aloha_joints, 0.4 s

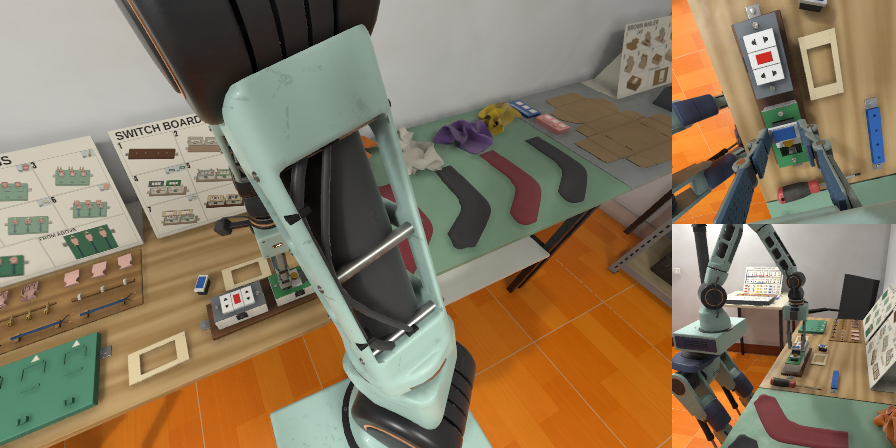R joints -41 19 -31 131 18 34 85, 374 82 106, 0 0 -100, 100 3 0, 43. Torso joints 334. Base. Camera -8 106 687, 60 -25 -76, -38 -93 0
[-0.716, 0.339, -0.536, 2.281, 0.315, 0.590, 1.477, 0.31, 0.334, 0.000, 0.000, 0.000]

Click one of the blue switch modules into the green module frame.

[-0.695, 0.363, -0.517, 2.288, 0.342, 0.561, 1.451, 0.24, 0.334, 0.000, 0.000, 0.000]
